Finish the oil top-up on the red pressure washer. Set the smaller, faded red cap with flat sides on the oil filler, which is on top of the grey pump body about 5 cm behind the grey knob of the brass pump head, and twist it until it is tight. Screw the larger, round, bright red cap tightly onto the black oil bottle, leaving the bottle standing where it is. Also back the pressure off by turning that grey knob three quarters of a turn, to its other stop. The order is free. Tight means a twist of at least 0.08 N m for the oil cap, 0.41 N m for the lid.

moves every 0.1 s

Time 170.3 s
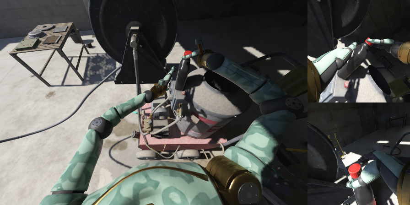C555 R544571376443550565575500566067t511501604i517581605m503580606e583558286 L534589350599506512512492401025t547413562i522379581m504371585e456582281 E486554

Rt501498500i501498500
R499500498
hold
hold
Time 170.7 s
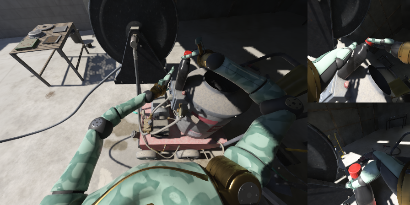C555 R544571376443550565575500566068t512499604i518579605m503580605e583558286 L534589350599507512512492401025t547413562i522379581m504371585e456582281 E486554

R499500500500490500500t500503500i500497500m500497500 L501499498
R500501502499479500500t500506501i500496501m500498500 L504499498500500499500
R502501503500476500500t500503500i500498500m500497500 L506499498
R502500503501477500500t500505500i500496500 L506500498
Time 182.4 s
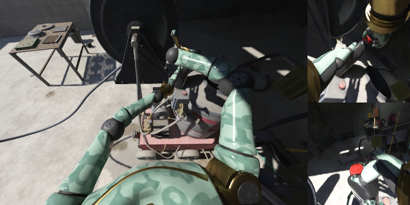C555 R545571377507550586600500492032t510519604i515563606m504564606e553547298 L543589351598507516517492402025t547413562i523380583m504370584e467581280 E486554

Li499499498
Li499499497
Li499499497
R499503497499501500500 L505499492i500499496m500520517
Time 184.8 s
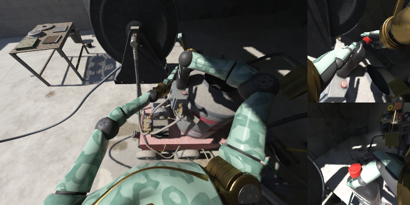C555 R545572379480550584597500523058t512504605i517574605m503575605e564547294 L539589350599507512512492401024t547413562i522380581m503371586e462581280 E486554

R501500501501488500500t500508500i500493500m500492500 L493500493
Rt500512500i500489500m500488500 L493500493
R498500498500499500500i500489500m500488500 L493499494
Rt500511500i500488500m500488500 L494499495
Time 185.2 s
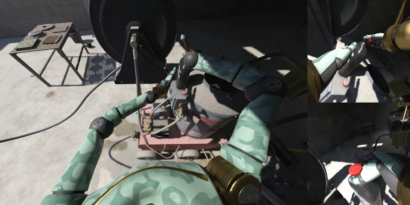C555 R545572379474550583595500530037t513514605i518564606m503564606e568548292 L536589348599507512512492401024t547413562i522380581m503371586e457581281 E486554

Rt500510500i500488500m500499500
R500499498t501507499i500495499m500497499
Rt502522494i499488496m500493497
Rt504534487i499479492m500487495
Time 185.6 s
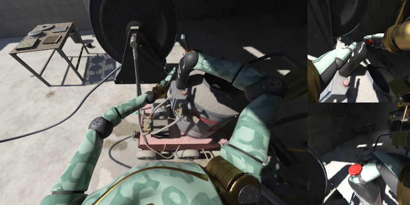C555 R545572379474550583595500530034t513516605i517562605m503563605e568548292 L536589348599507512512492401024t547413562i522380581m503371586e456581281 E486554

Rt504535486i499477492
Rt504536485i499474491m501484495
L498499496
R499499497 L498499496
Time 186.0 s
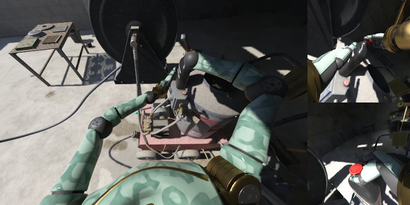C555 R545572379474550583595500530032t513517604i515561605m503562605e568548292 L536589348599507512512492401024t547413562i522380581m503371586e456581281 E486554

hold
hold
R499498497
R499496497
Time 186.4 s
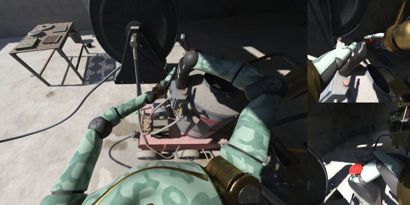C555 R545572379474550583595500530032t512517604i515561605m503562605e568548292 L536589348599507512512492401024t547413562i522380581m503371586e456581281 E486554

R499495497
R499493497
R499492497
R499492497501499500500
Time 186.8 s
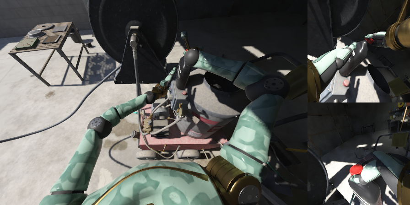C555 R544570379474550583595500530032t511517604i514561605m503562605e567547291 L536589347599507512512492401024t547413562i522380581m503371586e456581280 E486554

R498494499
R498494500500498500500
R498496501500497500500
R498497503
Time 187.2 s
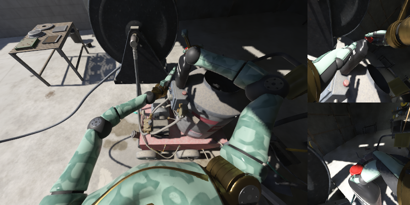C555 R544569380471550582594500533032t511517604i514561605m503562605e567547291 L536589347599507512512492401024t547413562i522380581m503371586e456581280 E486554

R498498504501498500500
R498499504500497500500
R500499503500497500500
R500498503
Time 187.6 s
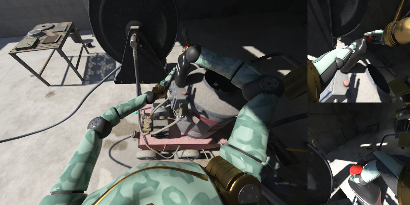C555 R543569383468550581593500537032t511517604i514561605m503562605e566548292 L536589347599507512512492401024t547413562i522380581m503371586e456581280 E486554

R501499502501499500500
R501500501500498500500
R501500500
R500500499
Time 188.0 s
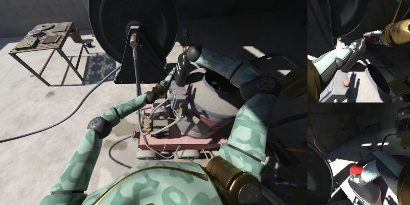C555 R544570385466550580592500539032t511517604i514561605m503562605e566549293 L536589347599507512512492401024t547413562i522380581m503371586e455581280 E486554

R499500498
R499501497
R499501496
R500501496
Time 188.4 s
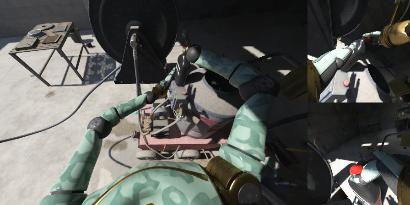C555 R544571386467550580592500539032t511517604i514561605m503562605e566549293 L536589347599507512512492401024t547413562i522380581m503371586e455581280 E486554

R500501496
R499502497t503528491i502479494m500489497
R499502497t501510498i501493499m500496499
R499502497t500499500i499501500m500501500
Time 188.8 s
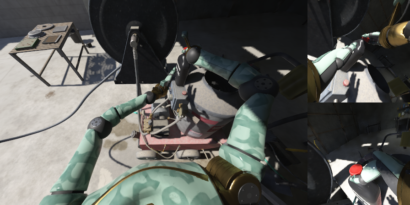C555 R544572386467549580592500538034t511516604i516561605m503563605e566550294 L536589348599507512512492401024t547413562i522380581m503371586e456581281 E486554

Rt500498500i499502500m500502500
R500501498t499498500i499503500m500503500
R500499498t499497500i499503500m500504500
Rt500489500i501512500m500511500
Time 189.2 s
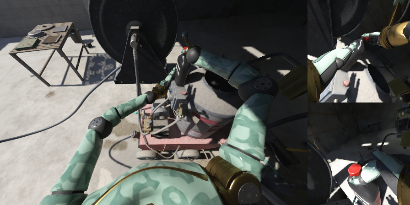C555 R544572386466550580592500539042t511512604i514566605m503567606e566550294 L536589348599507512512492401024t547413562i522380581m503371586e456581281 E486554

R499497497t501484500i502518500m501516500
Rt501487500i503512500m501511500
R499498498t501493500
Rt501498500
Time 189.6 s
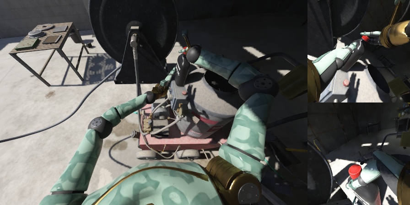C555 R544571386467550580592500539069t512498605i517580606m504580606e566549294 L536589348599507512512492401024t547413562i522380581m503371586e456581281 E486554

Rt501500500
hold
hold
hold
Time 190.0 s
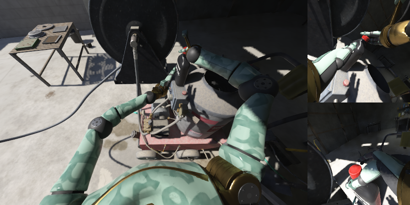C555 R544571386467550580592500539069t513498605i517580606m504580606e566549294 L536589348599507512512492401024t547413562i522380581m503371586e456581281 E486554

hold
R500500498
hold
hold
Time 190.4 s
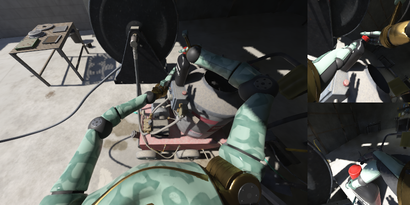C555 R544571386466550580592500539069t513498605i517580606m504580606e566549294 L536589348599507512512492401024t547413562i522380581m503371586e456581281 E486554

hold
R504493487 L489499488
R509486475500499499500e520498488 L478499478
R510486467499495496500t500509501i500495501m500497500 L467499469
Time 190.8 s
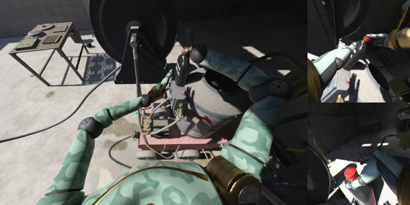C555 R547568380466550579592499540069t513499605i517580606m504580606e571548291 L530589342599507512513492401024t547413562i522380581m503371586e448581280 E486554

R509491465497491492500t500503500i500498500m500498500 L460499464501499500500
R506497471496487490500t500510501i500494501m500497500 L454498468500497501500
R502504478496486489500t500499499i501500499 L451497475500496503500
R501507483495485488500t500504500i500499500m500498500 L448496482500494505500
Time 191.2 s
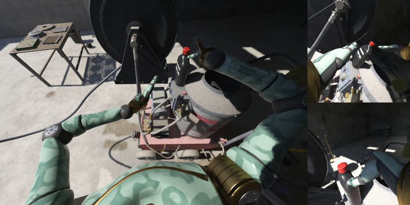C555 R549568369460560569581488557059t513505605i518575606m504577606e582550283 L510588331598510518519493402024t547413562i522380581m503371586e426580275 E486554

R501508484495485488500t500514499i500492500m500494499 L446495487499492506500
R500507484496486489500t500501500i500499500m500499500 L446495489499491506500
R500506483496486489500t500509499i500493499m500495499 L446494489500491506500
R501506483495485489500t500492499i500503499m499500500 L446494489500491505500
